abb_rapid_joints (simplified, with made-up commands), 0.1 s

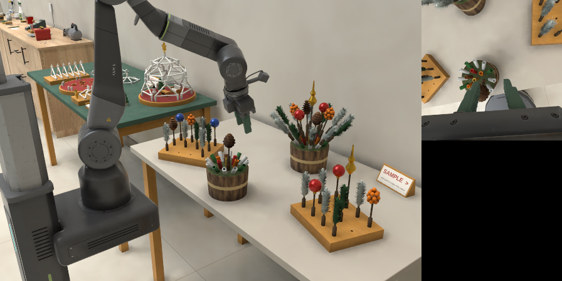R joints 19 17 97 19 51 -17, 469 -146 288, 33 16 -93, -18 -96 -23, 41. Torso joints 467. Base. Camera -312 -1103 756, 52 76 -39, 82 -57 -3
MoveAbsJ [19.2,17.4,97.5,19.4,51.4,-17.0], v10, fine, tool0;
g_MoveTo 40.6;
Set_torso [466.6];
Set_base [0.0,0.0,0.0];

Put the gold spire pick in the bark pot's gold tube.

MoveAbsJ [21.0,20.9,91.1,15.4,52.8,-12.3], v300, fine, tool0;
g_MoveTo 35.1;
Set_base [-0.1,0.1,0.0];
